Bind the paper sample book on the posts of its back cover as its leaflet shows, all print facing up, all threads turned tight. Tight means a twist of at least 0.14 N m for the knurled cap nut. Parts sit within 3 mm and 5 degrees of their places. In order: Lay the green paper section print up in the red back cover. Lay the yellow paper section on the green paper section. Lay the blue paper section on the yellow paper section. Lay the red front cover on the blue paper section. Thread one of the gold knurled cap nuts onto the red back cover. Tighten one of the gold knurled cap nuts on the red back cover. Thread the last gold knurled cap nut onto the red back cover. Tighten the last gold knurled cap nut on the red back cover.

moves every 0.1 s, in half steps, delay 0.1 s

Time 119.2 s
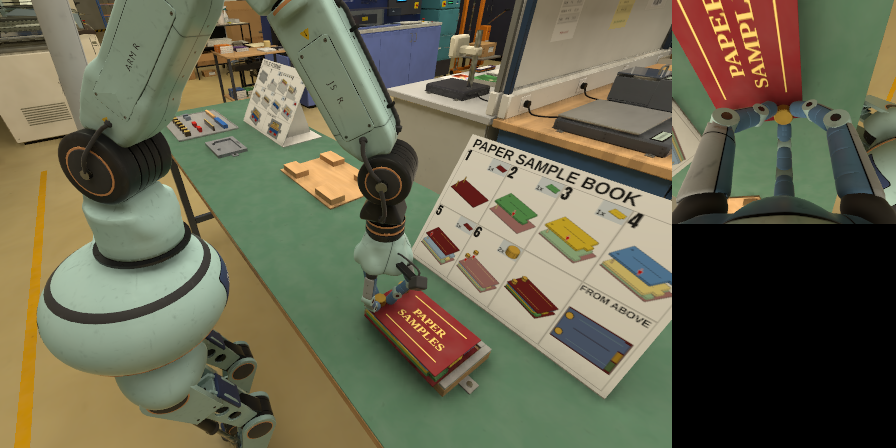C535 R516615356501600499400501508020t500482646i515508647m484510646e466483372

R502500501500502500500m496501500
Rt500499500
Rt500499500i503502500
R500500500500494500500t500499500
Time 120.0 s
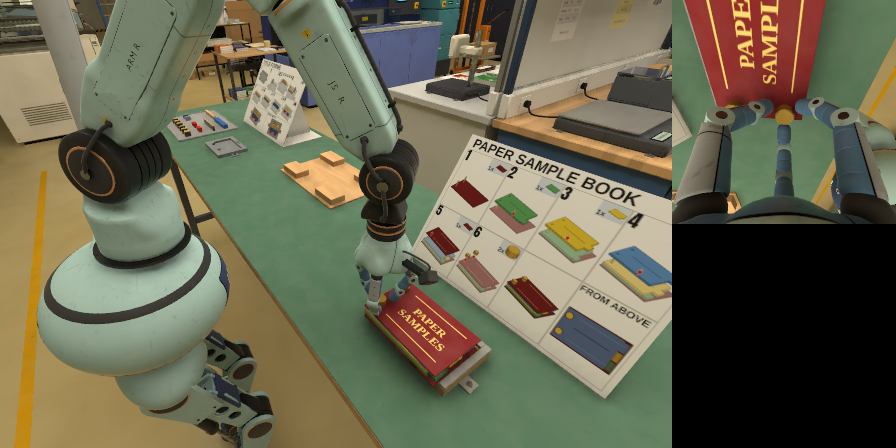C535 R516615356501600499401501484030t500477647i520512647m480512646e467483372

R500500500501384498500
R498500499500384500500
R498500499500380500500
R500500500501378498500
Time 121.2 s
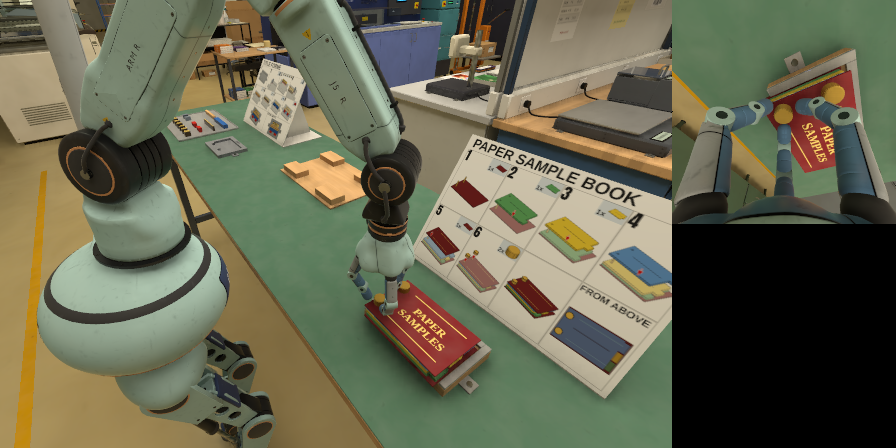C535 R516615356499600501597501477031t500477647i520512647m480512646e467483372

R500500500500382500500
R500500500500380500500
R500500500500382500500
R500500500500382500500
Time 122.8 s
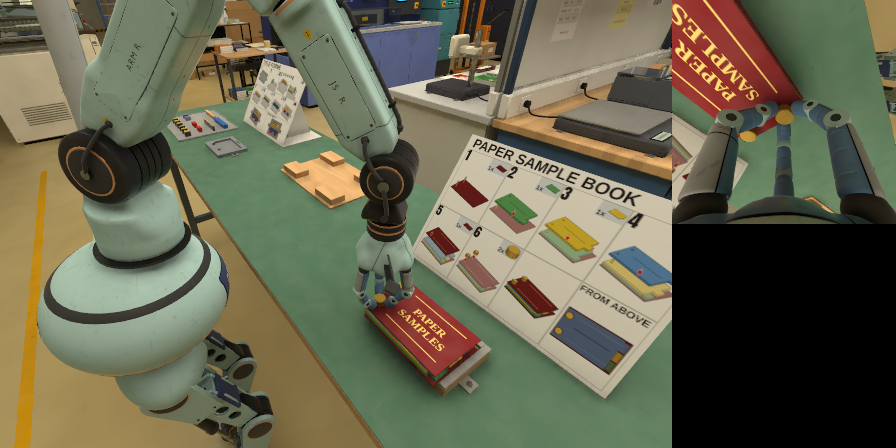C535 R516615356500600499413501550019t500484648i515509648m484509647e467483373

R500500500500506500500t500509495i488493493m510494494
R500500500500534500500t500513494i485491491m514492492
R500500500500566500500t500510496i487493493m511494494
R500498500500594500500t500508497i490494495m508495496
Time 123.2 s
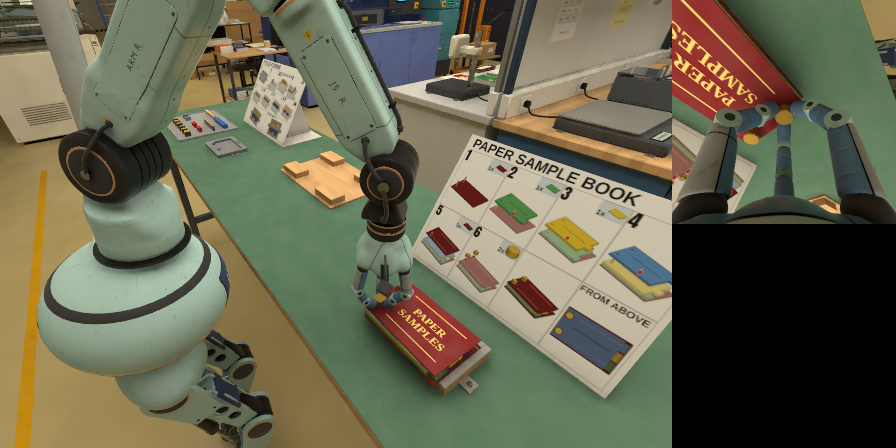C535 R516615356500600499423501564016t500484646i514508646m486508646e467483373

R500498500500612500500i489494494m509494495
R500500500500620500500t500510496i488493494m510494495
R500500500499618502500t500511495i486492493m512493494
R500500500501620503500i486492492m512493493
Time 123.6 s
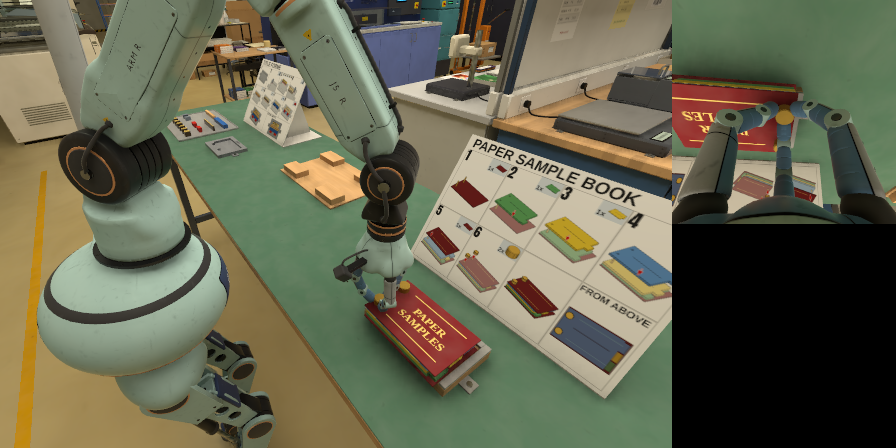C535 R516615356500600499494501600017t500484647i514508647m486508646e467483373

R502500501500620500500
R502498501500618500500
R500498500500622500500
R500500500500618500500
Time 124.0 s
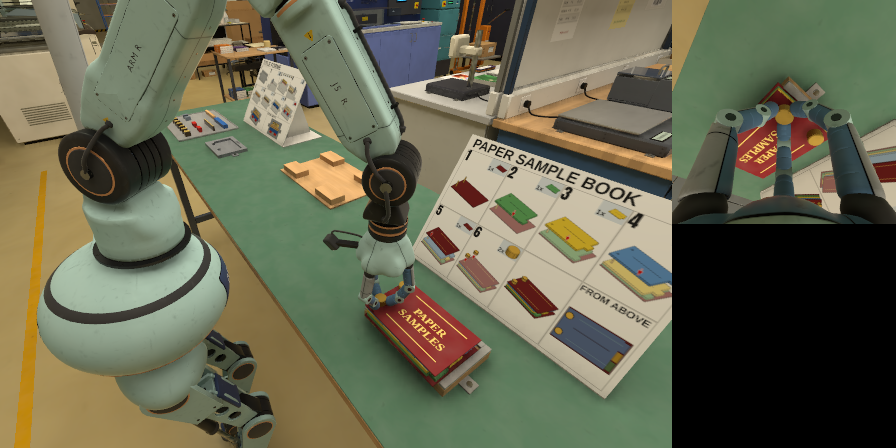C535 R516615356499600500574501567016t500484647i514508647m486508646e467483372

R500500500500620500500
R500500500500618500500
R500500500502620501500
R500498500502620501500
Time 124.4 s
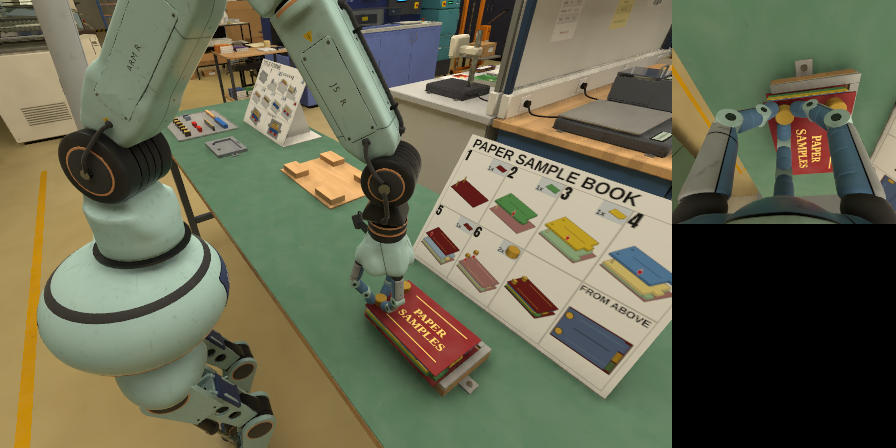C535 R516615356499600501599501483016t500484647i514508646m486508646e467483372

R500498500499618502500
R500500500499618502500
R500500500500618500500
R500500500500622500500
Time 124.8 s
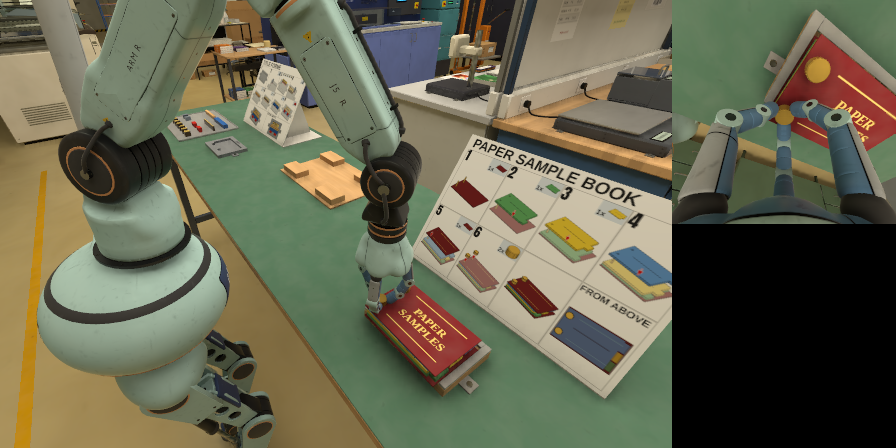C535 R516615356500600501549501413016t500484647i514508646m486508646e467483372

R500500500500620500500
R500498500500618500500
R498498499499620502500
R498500499499618502500
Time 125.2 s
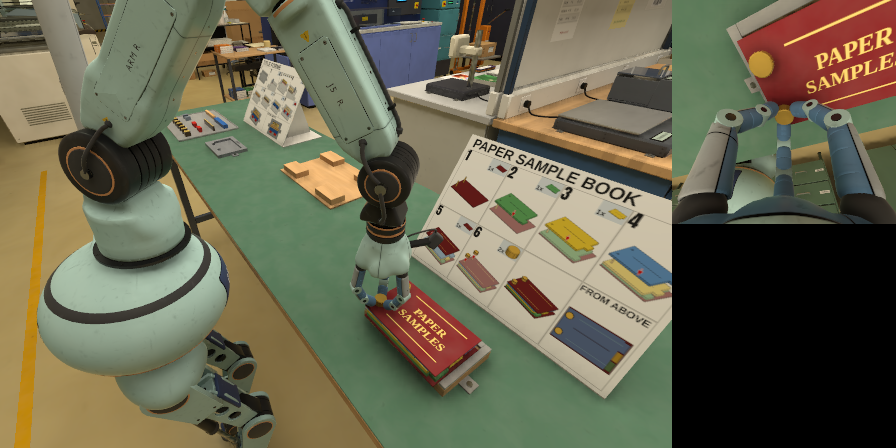C535 R516615356501600501463501407016t500484647i514508646m486508646e467483372

R500500500499620502500
R500500500500622500500
R500500500500616500500t500509496i490494495m509494495
R500498500499590502500t500503499i496498499m503498499
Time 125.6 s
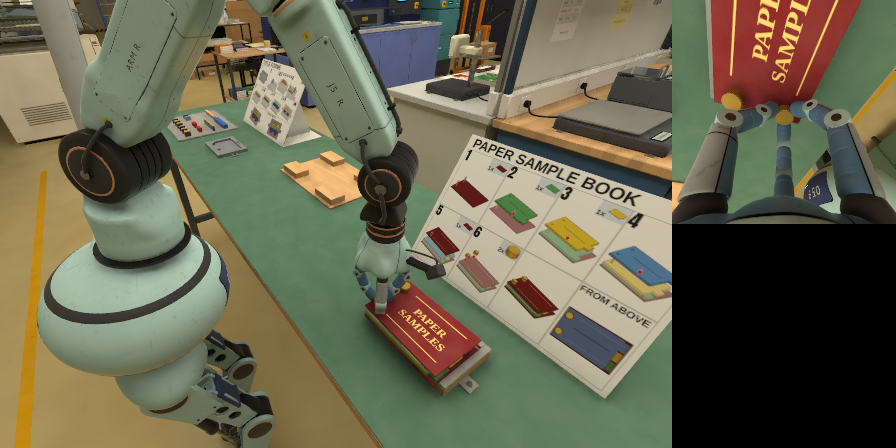C535 R516616356501600500404501471016t500484647i514508646m486508646e467483372

R500500500499562502500t500499500i501500500m499501500
R500500500500534500500t500497500i503501500m497502500
Rt500495499i504502499m496502499
Rt500493499i505504499m494503500
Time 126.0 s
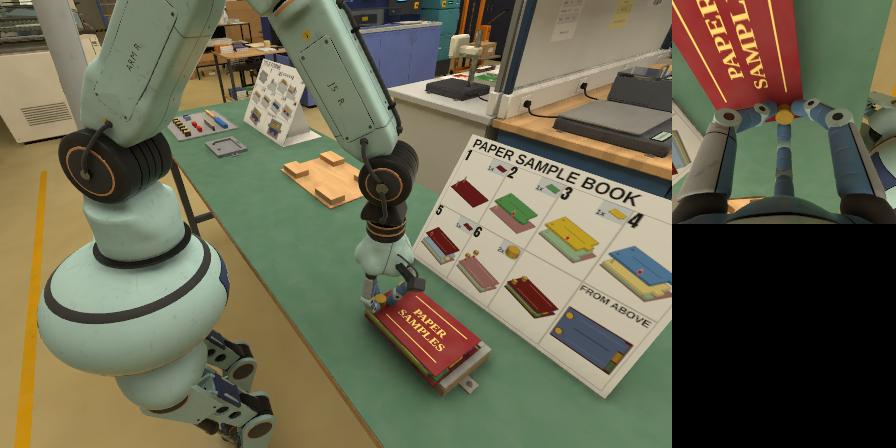C535 R516615356501600500401501510021t500482647i517509647m484510646e467483372

Rt500495500i504503500m497502501
R500500500500494500500i502501500
R500498500500466500500
R500498500500434500500
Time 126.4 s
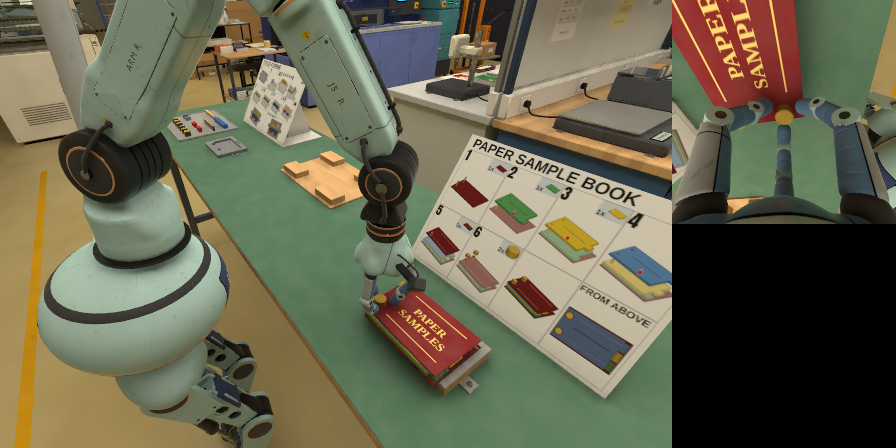C535 R516615356501600500400501505031t500476647i520512646m480512647e467483372

R500498500500408500500
R500498500500390500500
R500498500501382498500
R500500500501382498500
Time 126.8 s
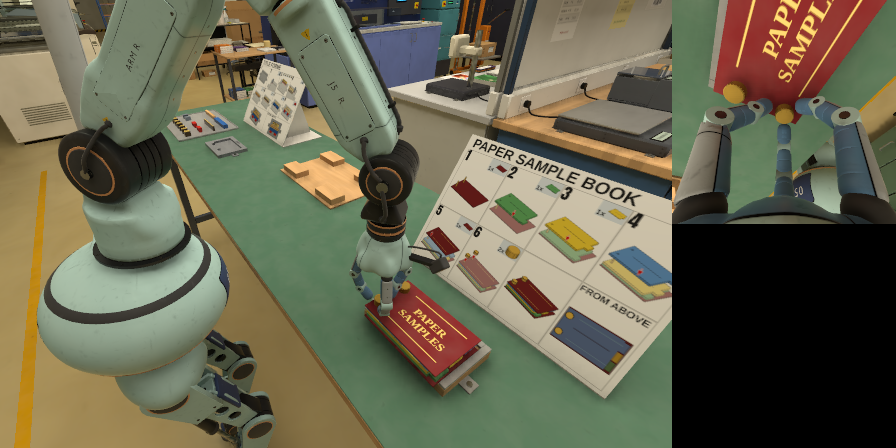C535 R516615356501600500421500439031t500476647i521512646m480512647e467483372

R500500500501380498500
R500500500500382500500
R501500498500382500500
R500500500501380498500
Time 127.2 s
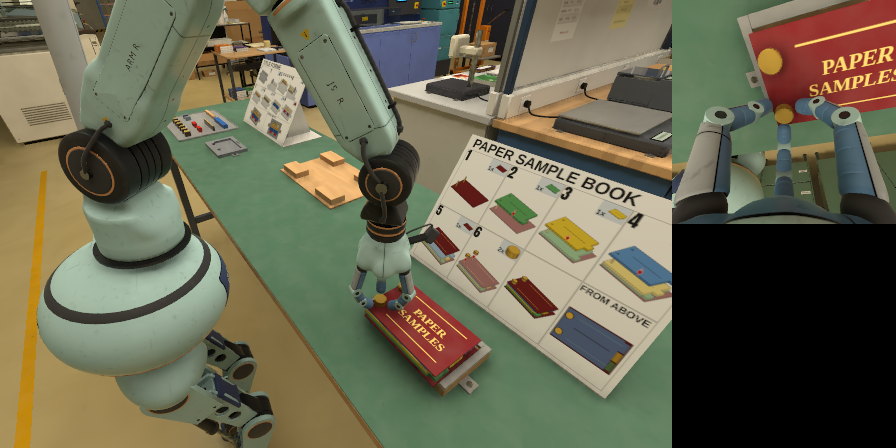C535 R516615356500600501498501400031t500476647i521512646m480512647e467483372

R500500500501380498500
R500500500500380500500
R500500500500378500500
R500500500501382498500
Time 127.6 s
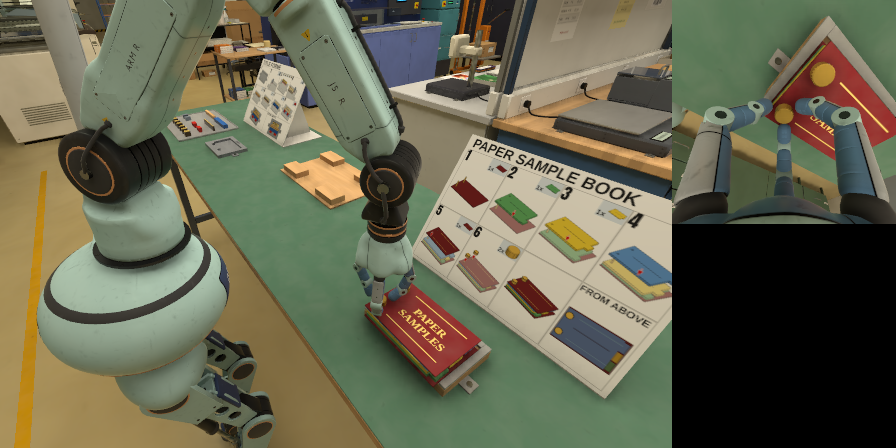C535 R516615356500600501577501436031t500476647i521512646m480512647e467483372

R501500498501380498500
R501500498500380500500
R500500500500382500500
R499500502500380500500
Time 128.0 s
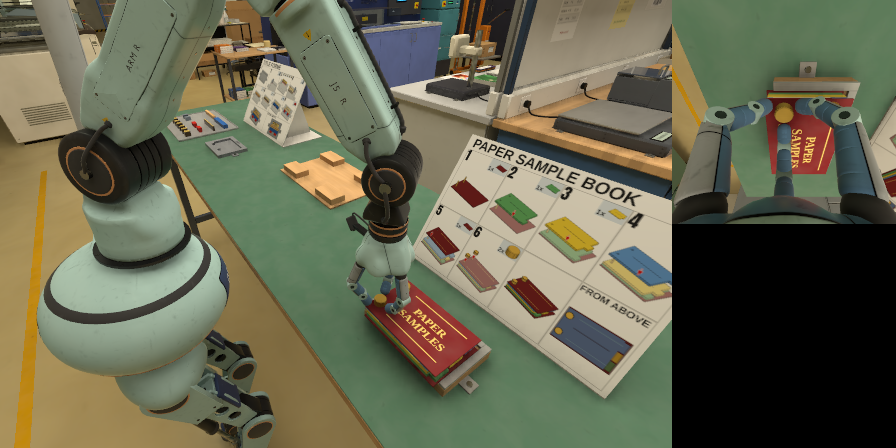C535 R516615356499600501598501520031t500476647i521512646m480512647e467483372

R500500500500380500500
R500500500500380500500
R500500500501380498500
R500500500501380498500
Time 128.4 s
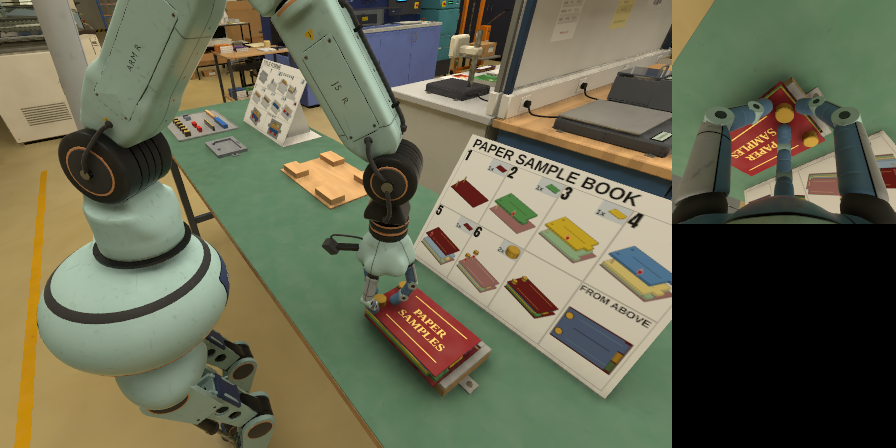C535 R516615356499600500555501583031t500476647i521512646m480512647e467483372

R500502500498382499500
R500502500498382499500
R500500500500380500500
R500500500501386498500t500505500i496498500m505497500
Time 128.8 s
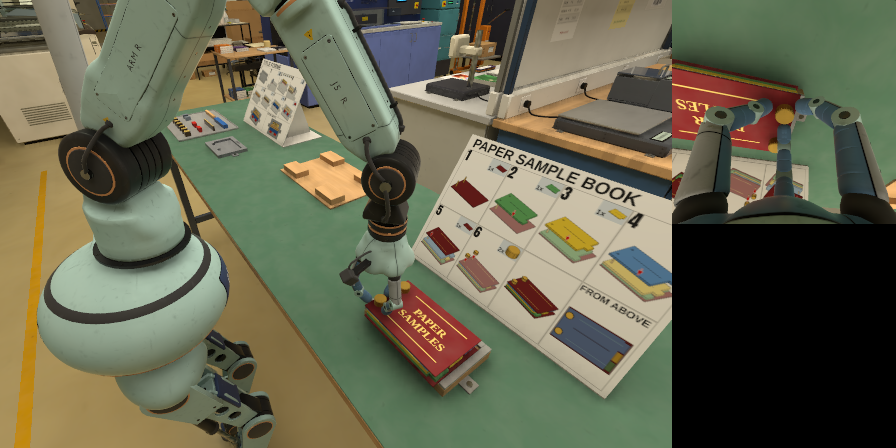C535 R516615356500600499459501591031t500476647i521512646m480512647e467483373

R500500500501408498500
R500500500500438500500t500505500m505497500
R500500500500468500500t500505500i496498500m505497499
R500500500500490500500t500505500i496498500m501499499
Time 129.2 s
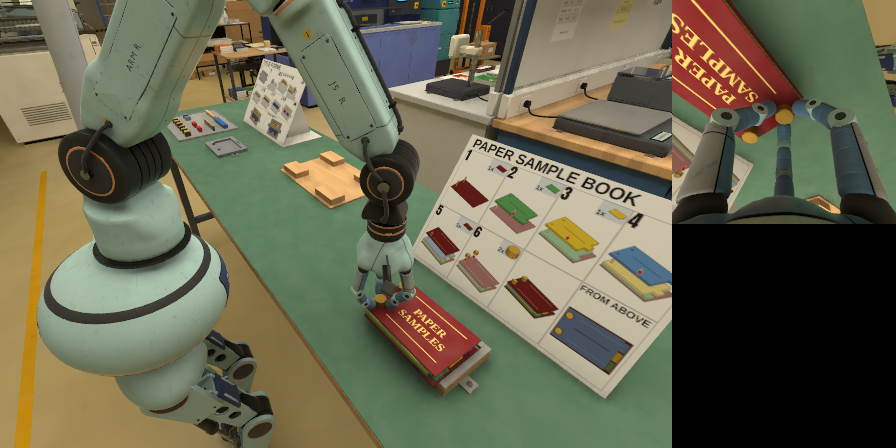C535 R516615356500600499415501552022t500481647i517510646m484509647e467483372

Rt500505500i496498500
Rt500502499i497499499m505497498
R500500500500506500500t500506497i493496496m510494496
R500500500500534500500t500507496i491494495m513493494
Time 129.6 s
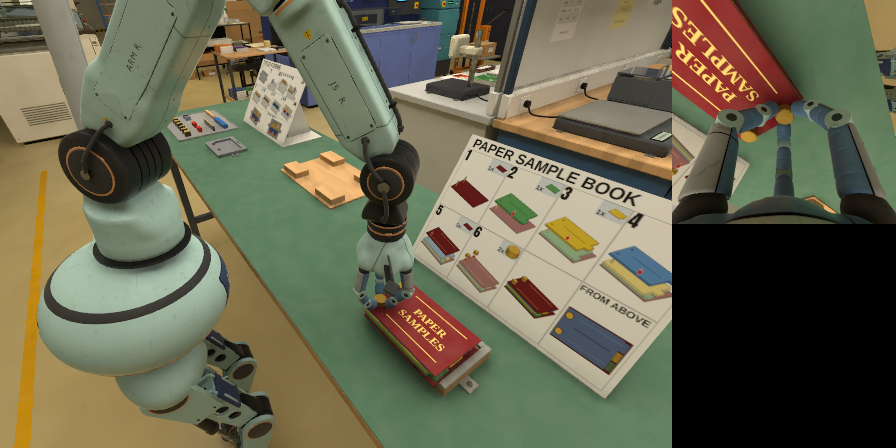C535 R516615356500600499414501551018t500484647i515509647m485509647e467483372

R500500500500566500500
R500500500500592500500i491495495m511494494
R500500500499612502500t500508496i490496495m511493494
R500500500499620502500t500509496i488495494m512492494
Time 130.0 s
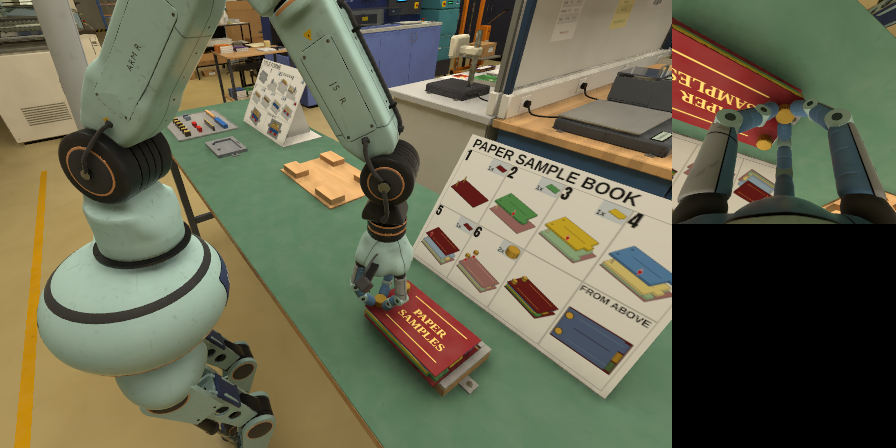C535 R516615356500600499453501588017t500484647i515508646m486509647e467483372

R500500500500618500500t500510495i487494493m513491493
R500500500500620500500i486494493
R500500500500618500500
R500500500500620500500
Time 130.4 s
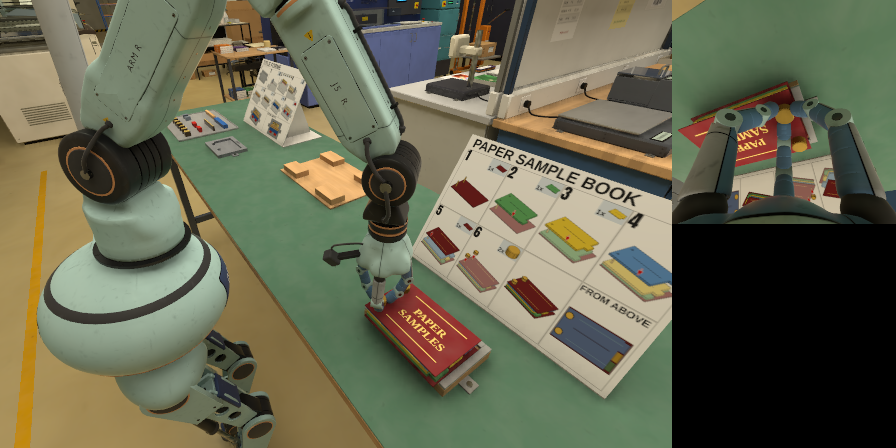C535 R516615356499600499528501596016t500484646i515508646m486508647e467483372

R500500500500620500500i487494493
R501500498502618501500
R501500498502622501500
R500500500499618502500
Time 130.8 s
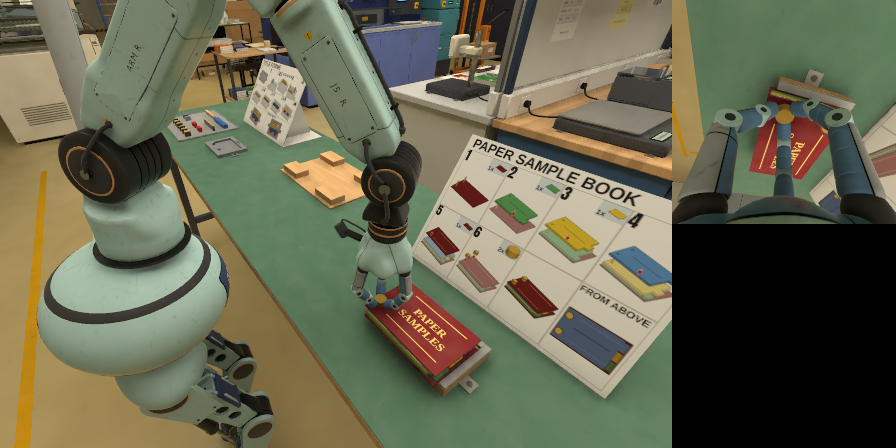C535 R516615356499600501596500527016t500484646i515508646m486508647e467484372

R500500500499618502500
R500500500500620500500
R500500500500620500500
R500500500500622500500
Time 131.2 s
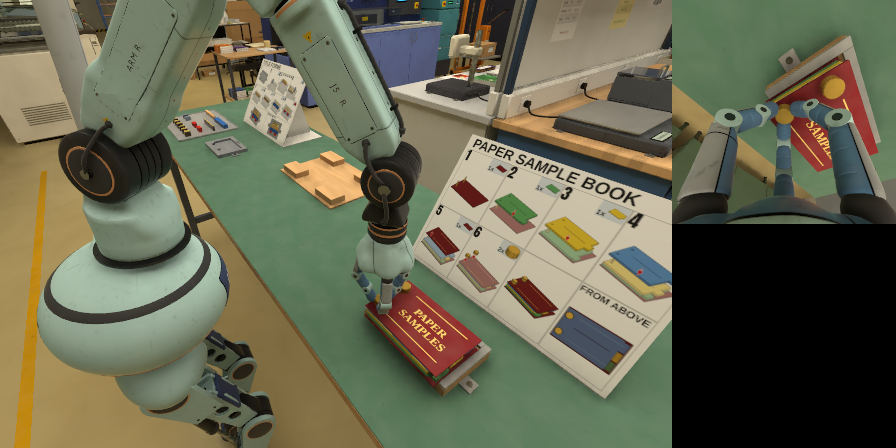C535 R516615356499600501588501452016t500484646i515508646m486508647e467484372

R500500500500622500500
R501498498500620500500
R501500498500620500500
R500500500500618500500
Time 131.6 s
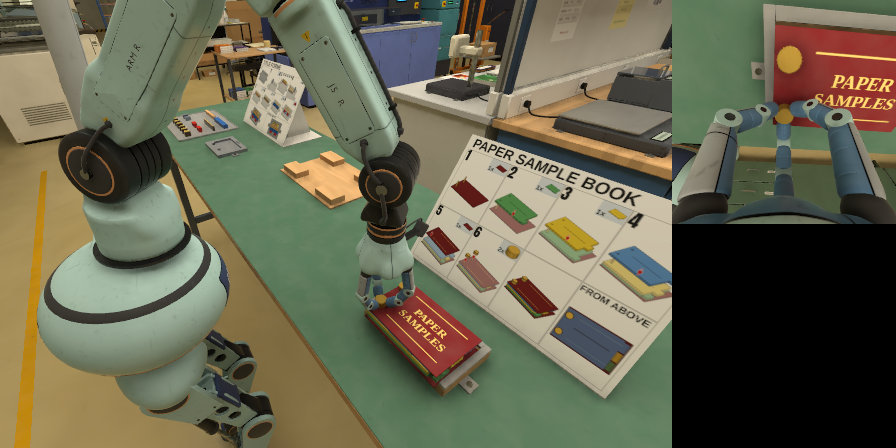C535 R516615356501600501506501400016t500484646i515508646m486507647e467483372

R502500501500620500500
R500500500500618500500
R500500500500618500500
R500500500499620502500
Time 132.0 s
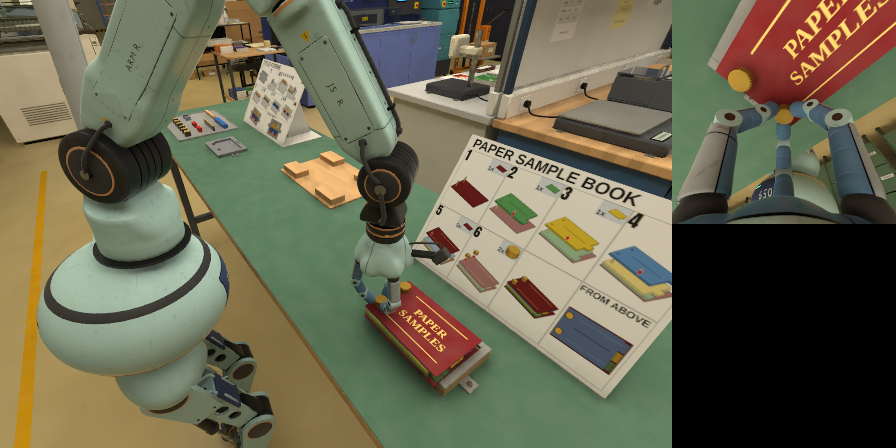C535 R516616356501600500434501425016t500484646i514508646m486507647e467483372

R500500500499616502500t500508496i491495495m511494494
R500500500500592500500t500503499i497498499m504498499
R500500500500562500500t500499500i501501500m499500500
R500500500500532500500t500497500i502502500m497501500
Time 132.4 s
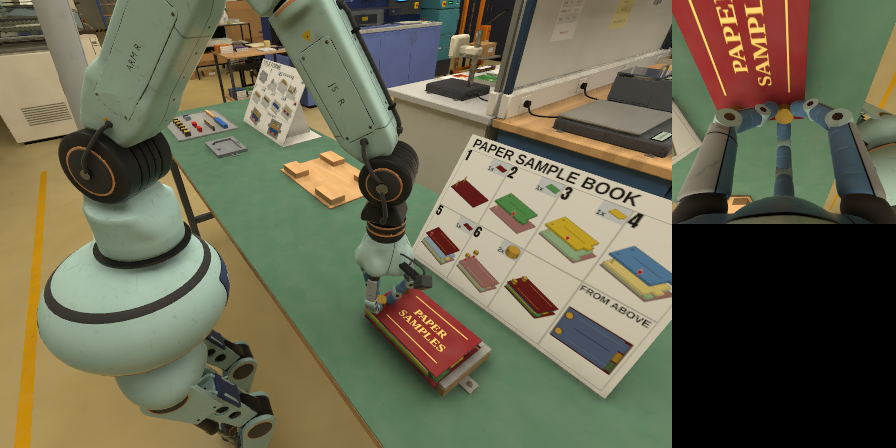C535 R516616356501600499400501502018t500484647i515508646m486508647e467483372

R500500500t500495500i504503500m495502500
Rt500494500i505504500m494503500
Rm496503500
Ri501501501
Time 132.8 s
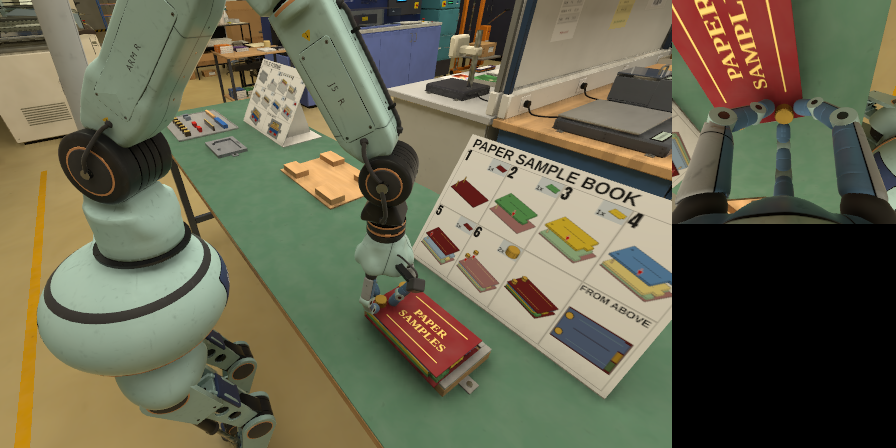C535 R516615356501600499401501511027t500479647i519511646m481510647e467483372

R500500500500494500500
R500500500500468500500
R500498500500436500500
R500498500500406500500
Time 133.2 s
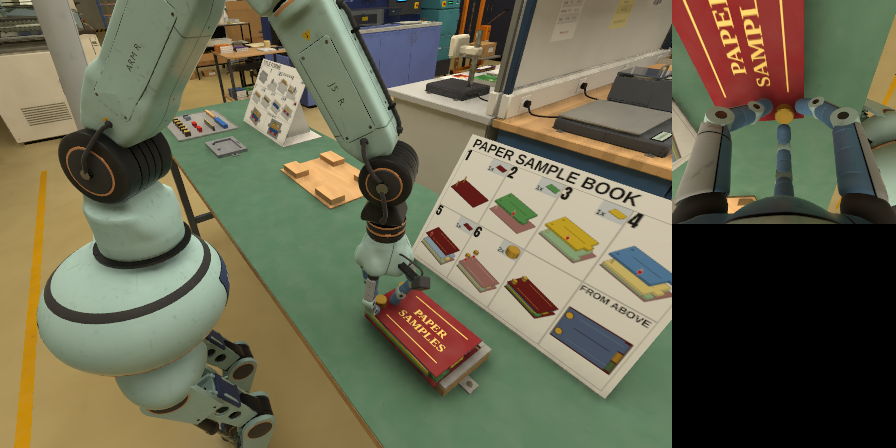C535 R516615356501600499400501494031t500476647i520512647m479512647e467483372

R500498500500388500500
R500498500501382498500
R501498498501380498500
R501500498500380500500
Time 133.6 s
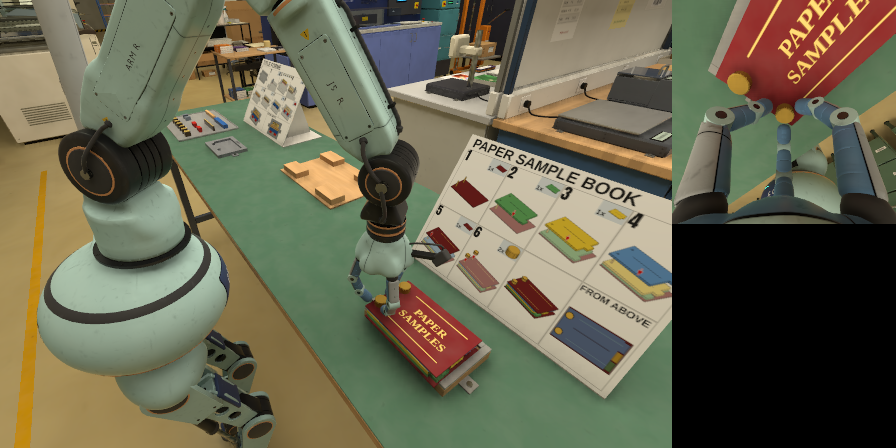C535 R516615356501600500436501423031t500476647i520512647m479512647e467483372

R500500500500380500500
R500500500500382500500
R500500500501378498500
R500500500501380498500
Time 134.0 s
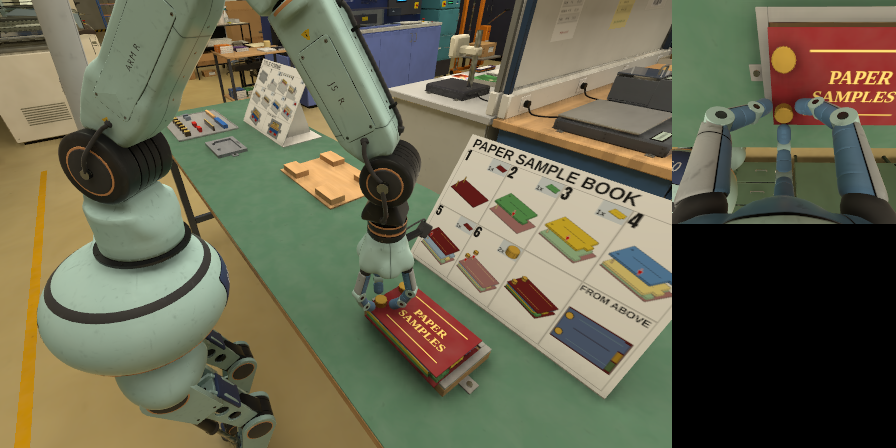C535 R516615356500600501521501402031t500476647i520512647m479512647e467483372

R500500500500382500500
R500500500500380500500
R500500500500378500500
R500500500500382500500
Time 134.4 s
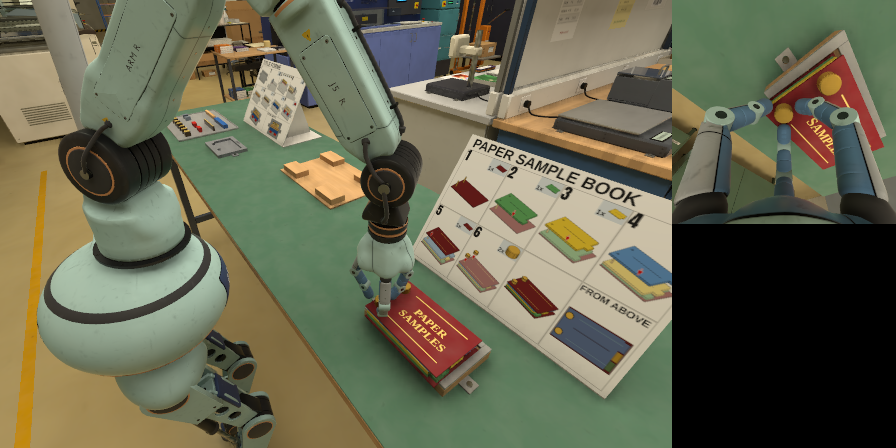C535 R516615356500600501589501454031t500476647i520512647m479512647e467483372

R500500500500380500500
R500500500500382500500
R500500500500382500500
R500500500500380500500
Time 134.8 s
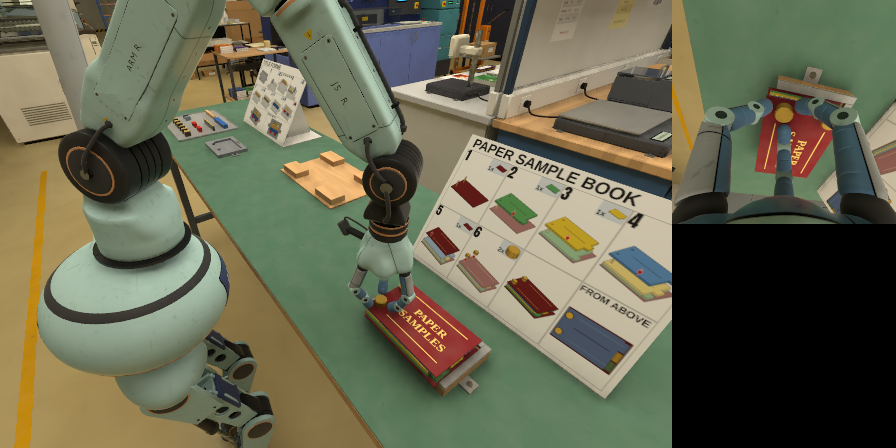C535 R516615356499600500591501541031t500476647i520512647m479512647e467483372

R500500500501378498500
R500500500501378498500
R500502500500380500500
R500502500500380500500
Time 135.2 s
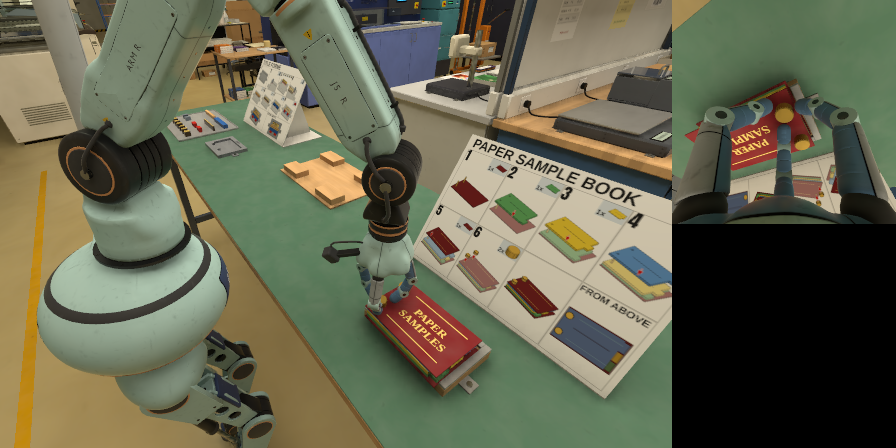C535 R516615356499600500524501597031t500476647i520512647m479512647e467483372

R500500500500382500500
R500500500500382500500
R500500500501386498500t500505500i495497500m505497500
R501500498501410498500
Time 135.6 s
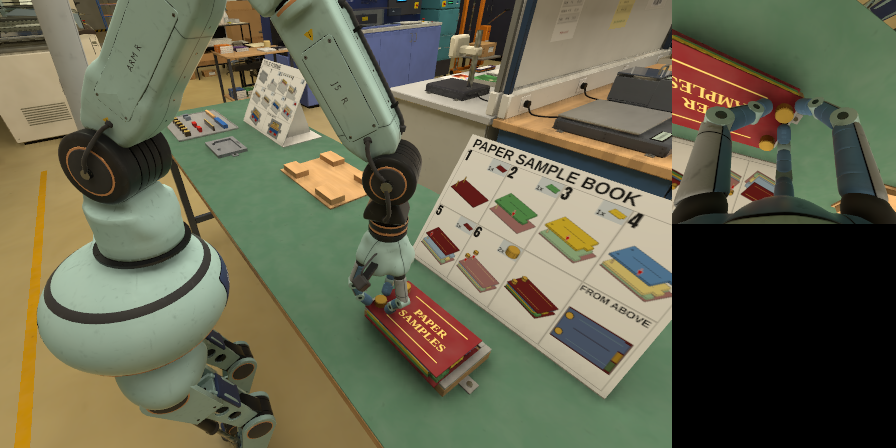C535 R516615356499600499440500580031t500476647i520512647m479512647e467483372

R501500498498440499500t500505500i495497500m505497500
R500500500498466499500t500505500i494497500m505497500
Rt500505500i497498499m501499499
Rt500505500i499499499
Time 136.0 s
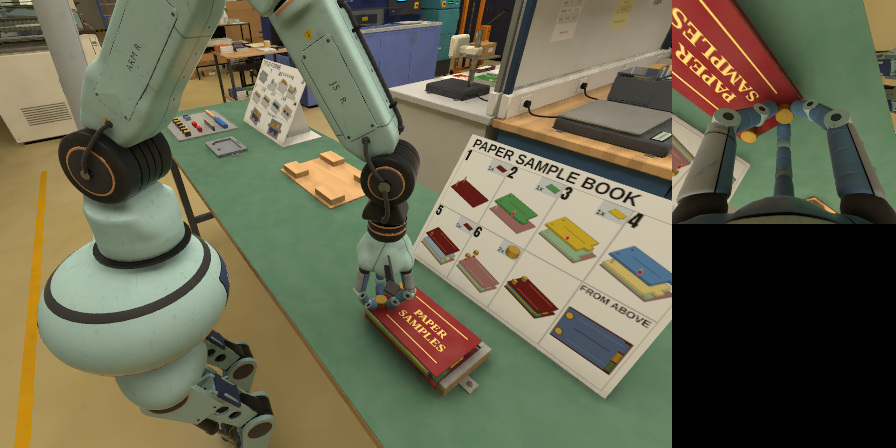C535 R516615356500600499414501550019t500483647i515509648m484509648e467483372

Rt500503498i494496497m506497497
R500500500500506500500t500506496i488493494m512494495
R500500500500534500500t500510494i483490491m517491492
R500500500500566500500
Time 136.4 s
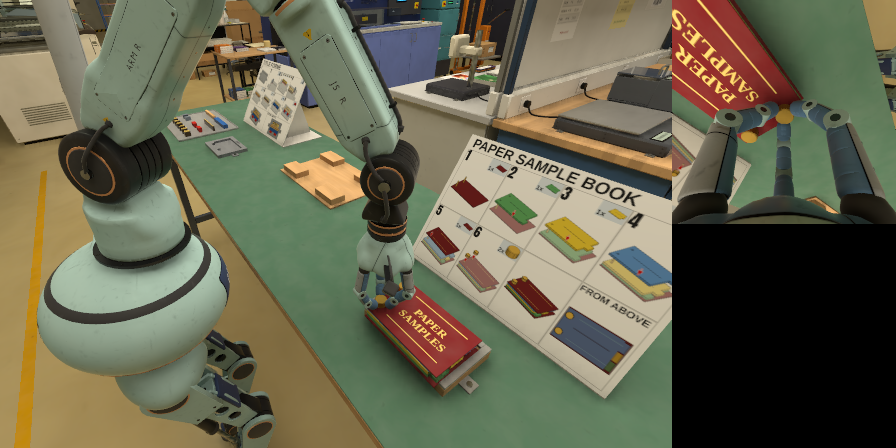C535 R516615356500600499415501552017t500484647i515508647m485508647e467483372

R500500500500592500500t500507497i488494494m511494495
R500500500500610500500i487494494
R500500500502618501500t500509496i485494493m513493494
R501500498502620501500i484493492m514492493
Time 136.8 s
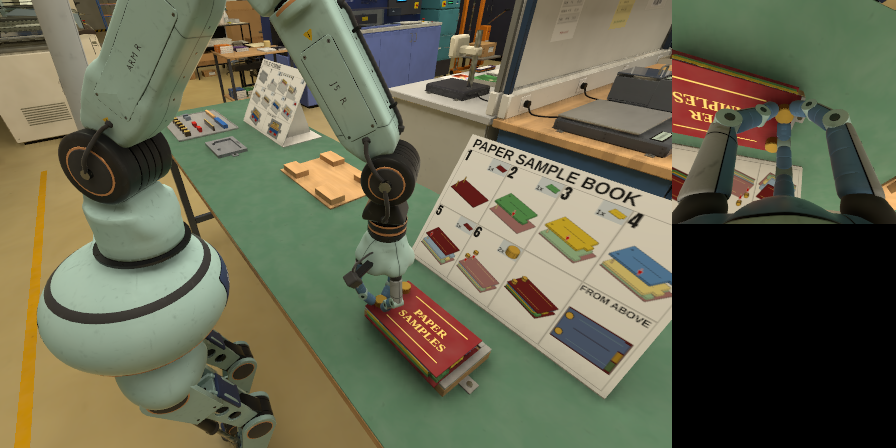C535 R516615356500600499472501596016t500484646i514508647m486508647e467483372

R501500498499622502500t500511495i483492491m514491492
R502500501499618502500
R502500501500620500500t500510495i483492491
R501500498500620500500m514492492
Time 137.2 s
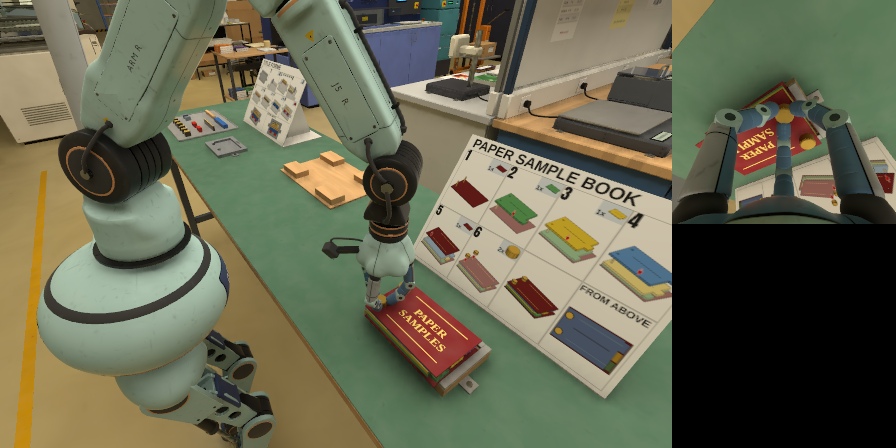C535 R516615356499600500559501581016t500484646i514508647m486508647e467484372

R501500498500618500500
R501500498500620500500
R501500498500620500500
R501500498499620502500
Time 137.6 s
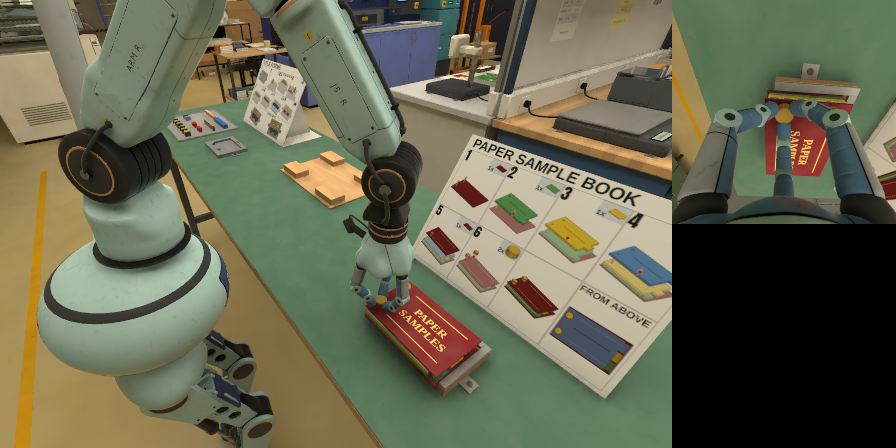C535 R516615356499600501600501505016t500484646i515507647m486508646e467484372

R502500501499618502500
R502500501500620500500
R501500498500620500500
R501500498500618500500
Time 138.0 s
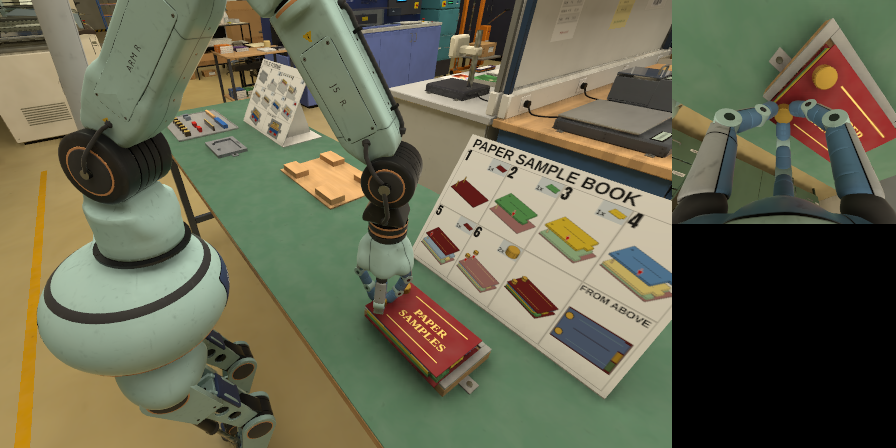C535 R516615356500600501567501426016t500484646i514507647m486507646e467484372

R500500500500620500500
R500500500500620500500
R500500500500620500500
R500500500500618500500
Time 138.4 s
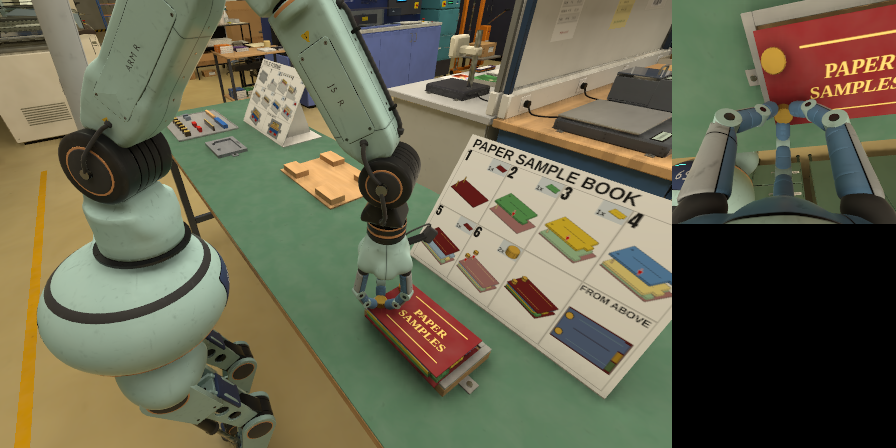C535 R516615356501600501484501401016t500484646i514507647m485507647e467483372

R500500500499620502500
R500500500499620502500
R500500500500620500500
R500500500500616500500t500509496i488495494m511495495
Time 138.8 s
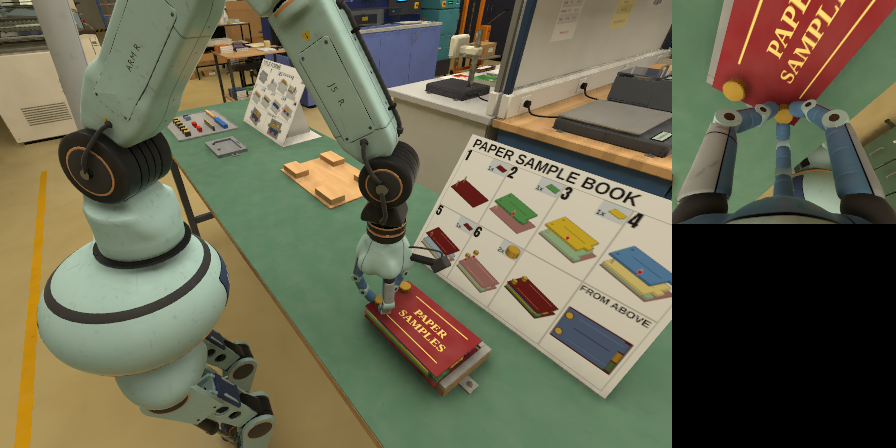C535 R516615356501600500413501450016t500484646i514508647m485507647e467483372

R501500498500592500500t500503499i496498499m504498499
R502500501500560500500t500499500i501500500m499500500
R500500500500534500500t500496500i503501500m498501500
Rt500495500i504502499m496502499
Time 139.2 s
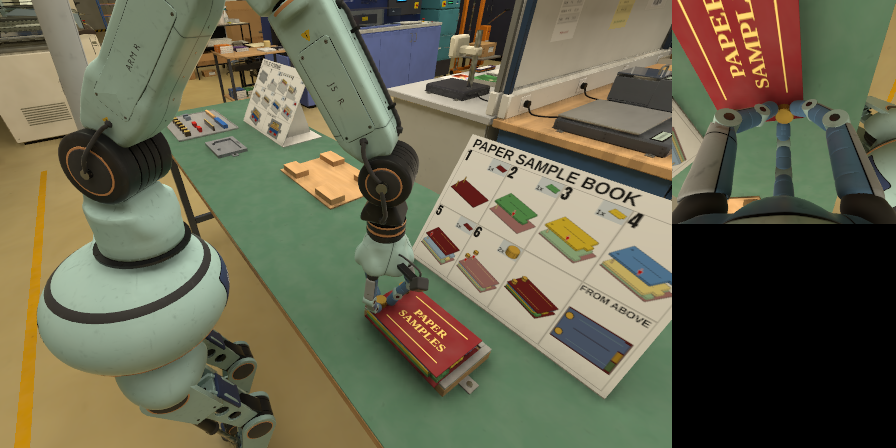C535 R516615356501600499400501508019t500483647i515508648m484508647e467483372

Rt500493500i506505499m495503499
Rt500496500i505504499
Ri503502500m498502500
R500500500500494500500
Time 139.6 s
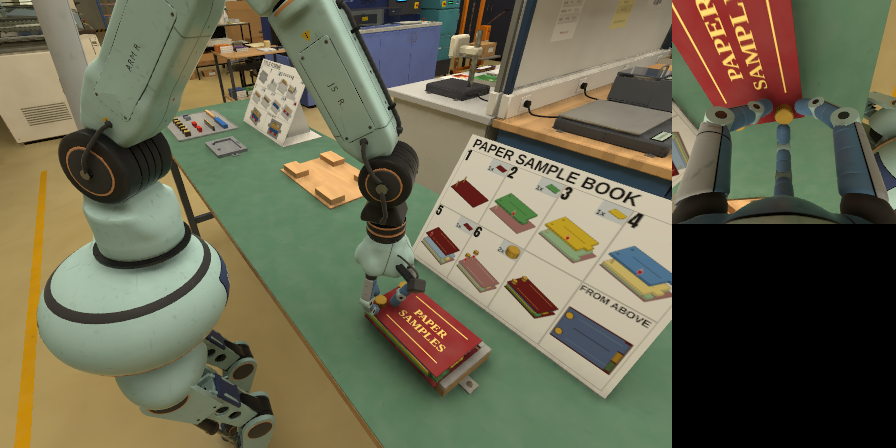C535 R516615356501600499401501510031t500476647i520512646m480511646e467483372

R500500500500466500500
R500498500500434500500i499500500
R500498500500408500500
R500498500500394500500
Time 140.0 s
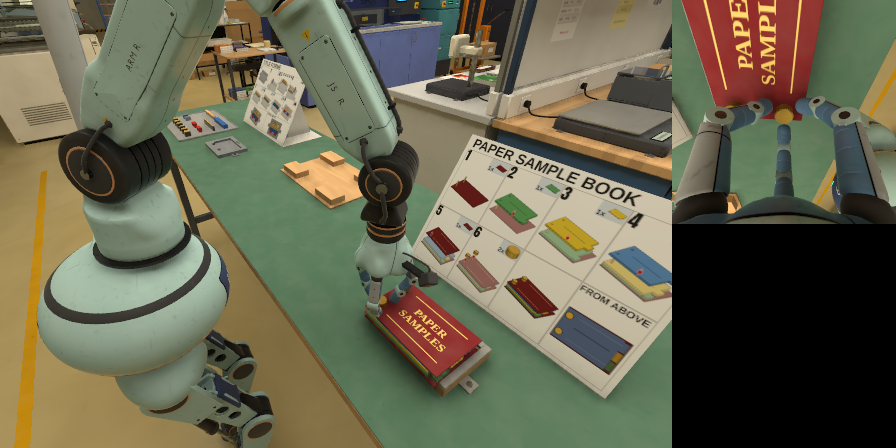C535 R516615356501600500403501476031t500476646i521512647m479512646e467483372

R500500500500386500500
R500500500500384500500
R500500500501384498500
R500500500501384498500
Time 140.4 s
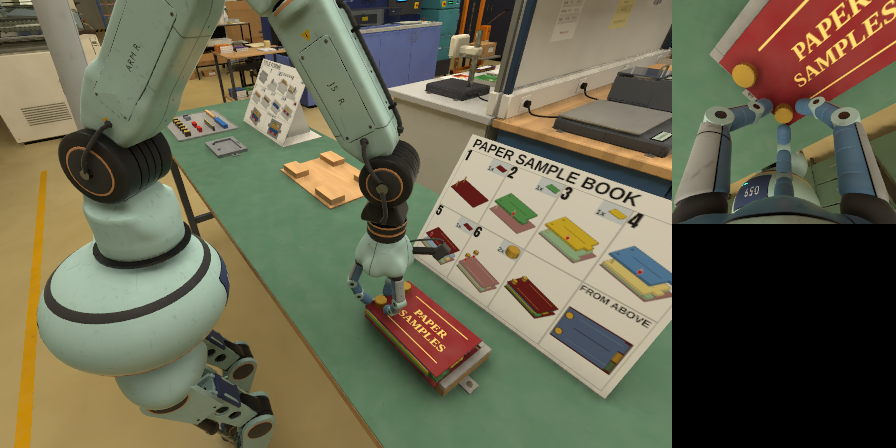C535 R516615356501600500453500412031t500476646i520512647m479512646e467483372

R500500500500384500500
R500500500500384500500
R500500500500384500500
R501500498500384500500
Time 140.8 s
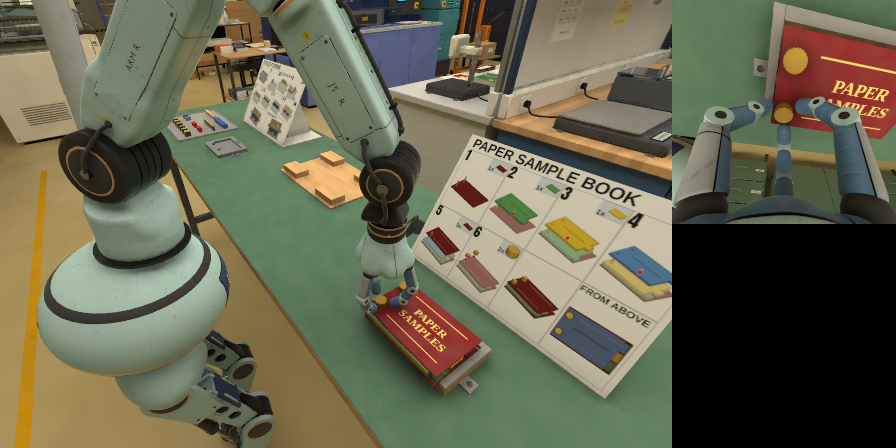C535 R516615356500600501538501407031t500476646i520512647m479512646e467483372

R502500501501386498500
R500500500501384498500
R500500500500384500500
R500500500500384500500
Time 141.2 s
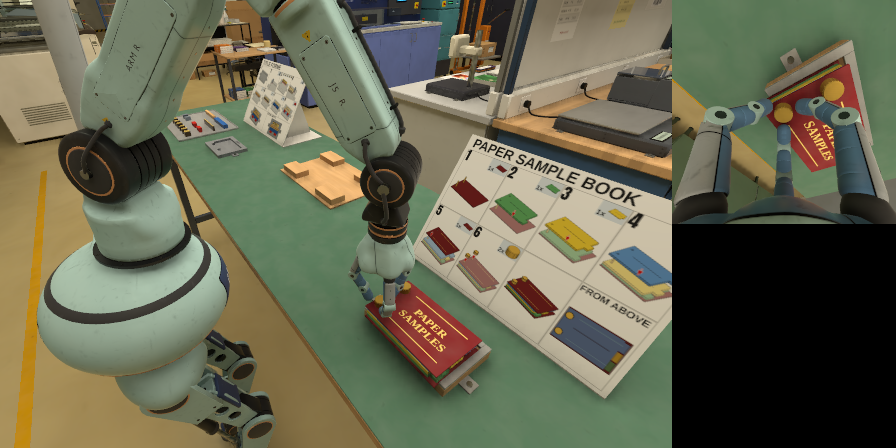C535 R516615356500600501595500468031t500476646i520512647m479512646e467483372

R500500500500386500500
R500502500500386500500
R500502500500382500500
R500502500500384500500
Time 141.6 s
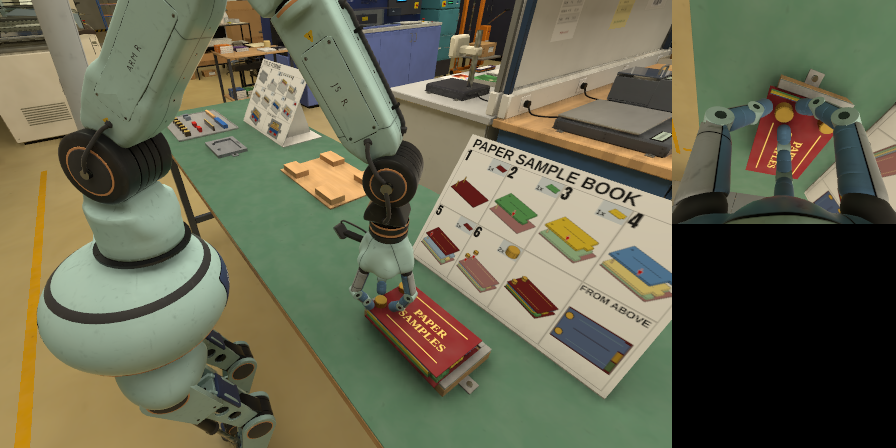C535 R516615356499600500591501542031t500476646i520512647m479512646e467484372

R500500500500386500500
R500500500500390500500t500505500i496497500m504498500
R500500500501412498500
R500502500501440498500t500505500i496497500m504498500
